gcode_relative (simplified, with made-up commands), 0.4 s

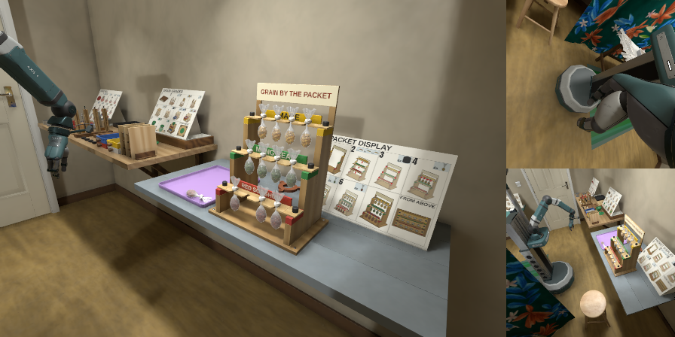R 426 277 103, -3 27 -96, -55 -81 -21, 19, tips 15 23 124, 15 71 125, 7 44 74. Base. Camera 350 -848 446, 66 68 -33, 73 -68 4

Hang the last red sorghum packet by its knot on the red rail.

G91 G1 X0.0 Y0.0 Z0.0 A0.0 B0.0 C0.0 S19.3
M100 (base) 36.8 -1.2 -3.8
